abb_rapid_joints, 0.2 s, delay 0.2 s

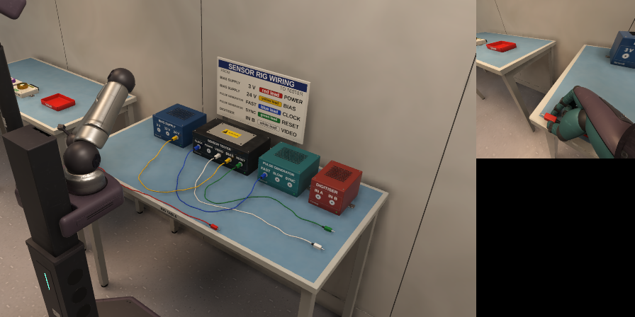R joints -22 64 43 118 28 -52 0, 318 450 15, -10 57 -81, 99 17 0, 4, tips 16 31 124, 16 58 126, 7 43 74, -10 40 66, -21 39 59. Torso joints 759. Base. Camera -628 -1135 1077, 69 49 -53, 60 -80 3
MoveAbsJ [-22.1,63.7,43.4,117.7,28.1,-52.0,-0.4], vmax, fine, tool0;
g_MoveTo 3.9;
Set_thumb [15.5,31.5,124.3];
Set_index [16.1,57.5,126.3];
Set_middle [6.7,43.3,73.7];
Set_ring [-9.7,40.1,65.6];
Set_little [-21.2,39.1,59.4];
Set_torso [759.1];
Set_base [0.0,0.0,0.0];

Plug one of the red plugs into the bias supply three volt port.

MoveAbsJ [-22.0,63.6,43.4,117.7,28.2,-51.9,-0.4], vmax, fine, tool0;
g_MoveTo 0.0;
Set_thumb [17.2,47.9,118.6];
Set_index [19.2,40.0,118.2];
Set_middle [6.7,43.3,70.7];
Set_ring [-9.7,40.1,62.6];
Set_little [-21.2,39.1,57.4];
